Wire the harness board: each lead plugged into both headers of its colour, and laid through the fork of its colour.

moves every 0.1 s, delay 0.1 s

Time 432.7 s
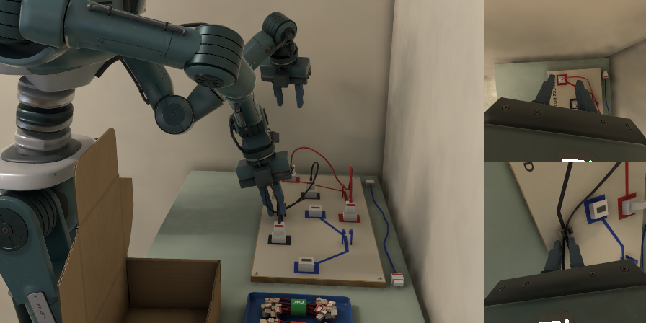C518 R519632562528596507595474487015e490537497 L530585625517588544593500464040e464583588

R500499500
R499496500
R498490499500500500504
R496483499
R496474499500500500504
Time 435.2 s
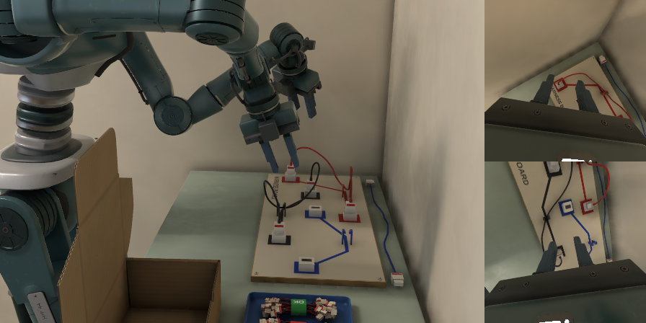C518 R523603553535593515594467488033e491517478 L540590623527585545566518427043e463584591

R515495482504499496500 L512502499507525510500e503498502
R514497481503498496500 L510500500508524510500e505498503
R514499481503498496500e494497482 L509498502508524511500e506498504
R514500482503499496505 L507497503508523512500e506497500
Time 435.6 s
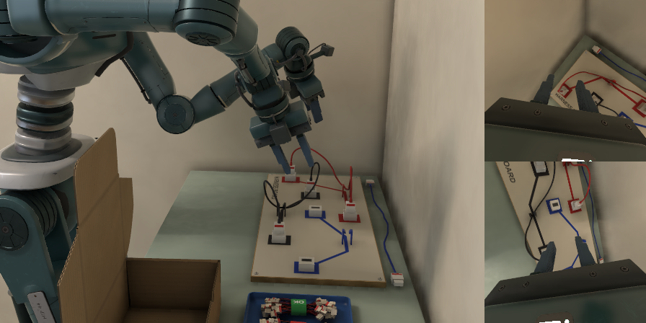C518 R529601545540589521592462489038e489516470 L545591622531584544533534412043e464583593

R515500482503499496500 L506496504509523512500e506496500
R514501481503499496500 L506496503509523512503e506496498
R514500480503499496500 L507497503508523512500e507496503
R514500481504499496500 L508497501507523511500e507496502
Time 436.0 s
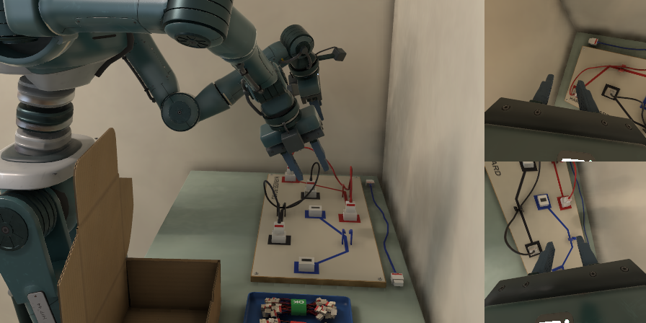C518 R535601539543587525590458488043e486516463 L548590623531584545500547412044e467582593

R514500482504498496500 L510497500505524510500e507495500
R514501481503498495500 L513498497503526509500e508494496
R515500481503499495500 L516499495500526507500e509493497
R516499482504499496500 L517499494499526506500e511491496
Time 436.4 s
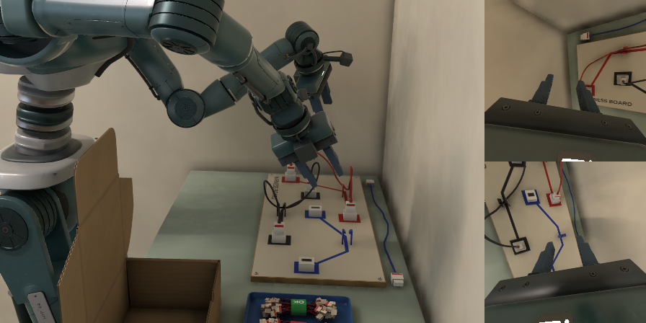C518 R541601530548582531587453488043e483518456 L552588623533585540458551425046e470580593

R516498483504499496500 L518500492498526506500e513489497
R516498482504499495500 L519500491497527506500e515487497
R516499483504498495500 L519500491496527505500e516485495
R516498484504499495500 L517500492496525505500e517483494
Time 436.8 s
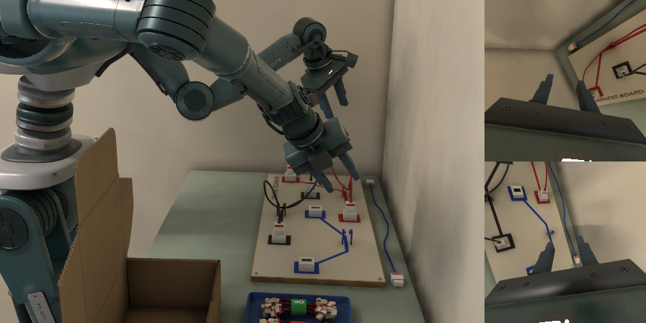C518 R548600523553577537584448487043e480519451 L560588620538589524429545445046e475575592

R513498487503499496500 L514500493497521504500e515483494
R510499489503499497500 L512500494498517503500e513485496
R507499493 L508500495499512502500e509490500
R505499495501500499500 L505500497499508502500e506494503
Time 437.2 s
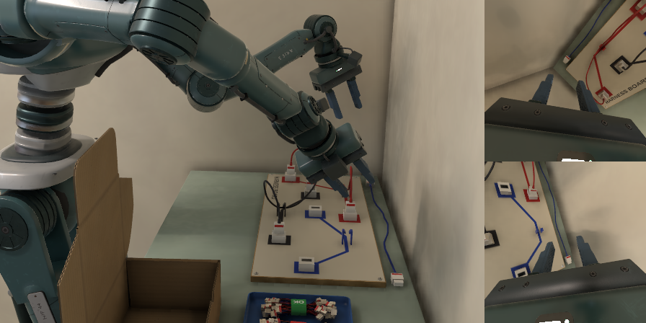C518 R553600517556572542582444486043e478519449 L566588617537592509413538468046e482568589

L502500500499504501500
hold
hold
hold
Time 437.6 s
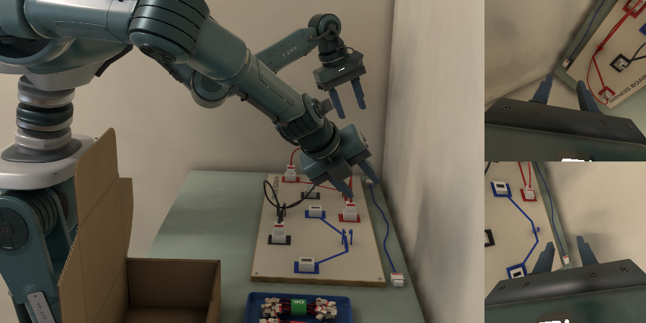C518 R554600516557571542581444485043e478519449 L568588616536593505410536475046e483567590

R500503500 L500502500
R500509500e500510500 L500509500e500509499
R500517500e500518500 L500518500e500518499
R500524500e500524500 L500524500e500524500
R500526500e500526500 L500525500e499524500
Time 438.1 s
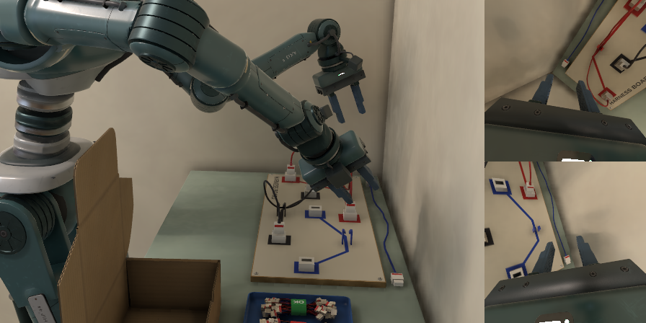C518 R554604516557571542581444485043e478523448 L567592617536593505410536475046e483571590

R500526500e500526500 L500525500e499524500
R500521501e500522500 L500521499e500522500
R500513501e500514499 L500514499e501517500
Re500505500
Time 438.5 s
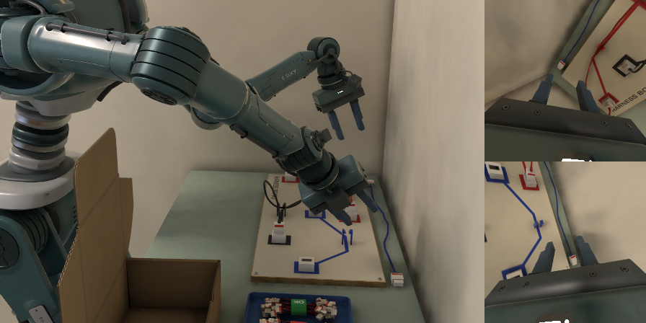C518 R555614516557571542581444485043e478533449 L568603616536593505410536475046e483581590

L500500501
hold
hold
hold
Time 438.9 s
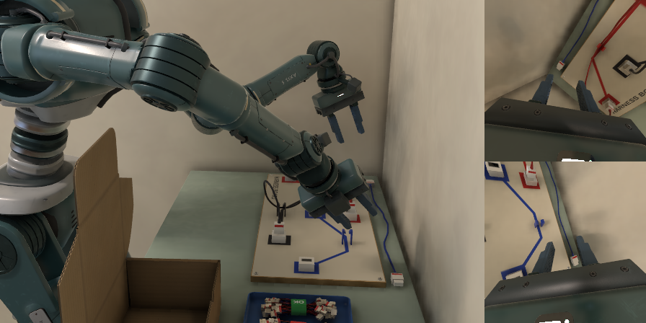C518 R554615516557571542581444485043e478534448 L568604616536593505410536475046e483582590

R502503499498500501500 L501502500500501500500
R504505497497500503500e507493510 L502505500501503501500e502498497
R508507494495501506500e512485519 L504509500501505501500e503496495
R511507490493502509500e513484523 L506512498501507501500e503497498
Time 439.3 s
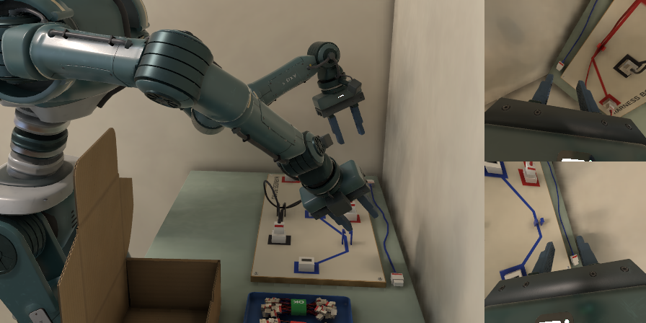C518 R555616515555573541582445486043e480533450 L568605617536593505410536477046e483582590

R515506488489502511500e511494521 L508516498501509501500
R515508486487503513500e510512517 L509520499501511502500
R513509487486504514500e510514521 L510521499501512502500e506494505
R512507487485506513500 L511522499501513502500e508491501
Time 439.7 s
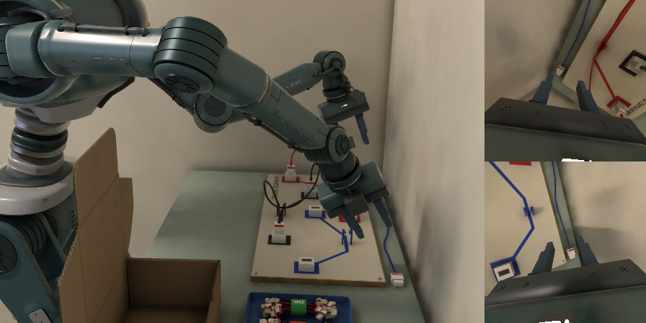C518 R561619510545585527589456491043e484531459 L571611616534594502407534489046e485581591

R510504492485506510500 L510519498501512502500e509489500
R507503494486505507500 L508516499501509502500e507490501
R505501497489504504500 L505511499501506501500e505493501
R503501497492503502500e504504514 L503507499501504500500e504496500
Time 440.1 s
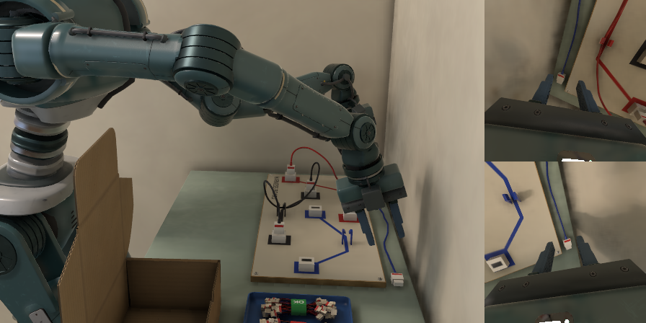C518 R566621506533594505594467492043e489534471 L575619616531595498405531505046e488577592

L502503500501502500500e502497500
R501500499 L501501500500501500500e501498500
R501500500500500500500e500505499
hold
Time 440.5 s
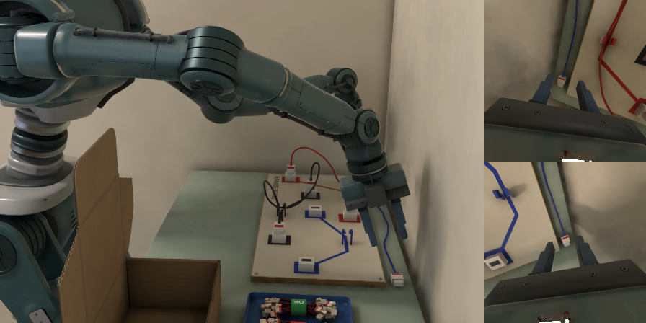C518 R567621505531595498594468491043e490535474 L576621615531595497405531509046e489575592

hold
hold
R502504500500500500480 L502504500500500500480
R503509501500500500469 L505509500500500500470
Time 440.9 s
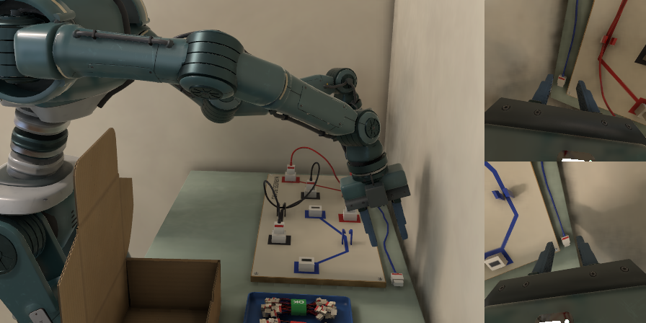C518 R567621506531595498595469491043e490536474 L576621615531595497405531509046e489575592

R505518502 L509516500
R506523502500499500478 L511520500500500500483e508491509
R506525501 L510522500e509489508
R505523500499499500495 L508520499500501500500e508490508
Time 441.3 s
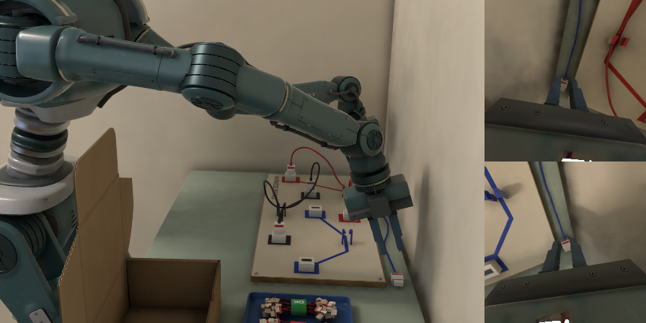C518 R568628506531595498595469492015e490542478 L579627616530595497405530509014e491573595

R504520500 L505518500
R503516500 L503515500
R502512500 L502511500
R501508499 L501507500
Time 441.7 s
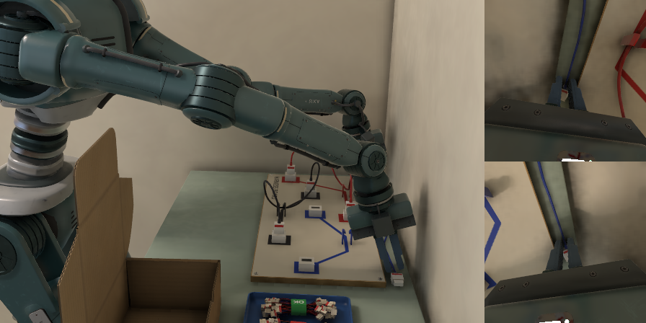C518 R570636506531595497595469493010e490551484 L582635615530595497405530510014e494570599

R501504500 L500504500
R500505500 L500505500
hold
hold
R501505500500500500489 L500505500500500500486
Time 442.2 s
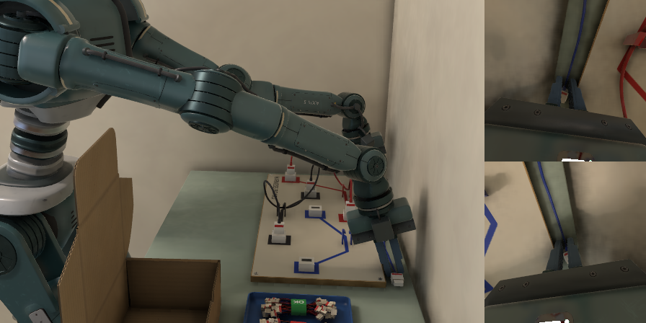C518 R570637506531595497595469493010e490552486 L582636615531595497405531510014e494570600

hold
L501505499
hold
R501504500501500500500
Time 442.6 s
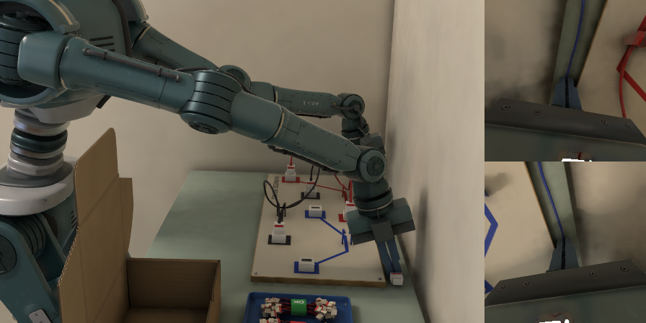C518 R570638506531595497595469493003e489553486 L582637616531595497405531510003e494570600

hold
hold
R502500500 L502501499
R501496501 L501496499
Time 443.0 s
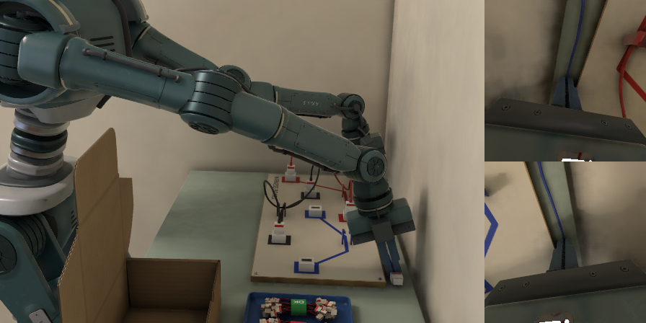C518 R570638506531595498595469493003e490553486 L582637616530595497405531510003e494570600

R500487503 L500488499
R497477505 L497478500
R495466507 L494468502
R492460509 L490461505
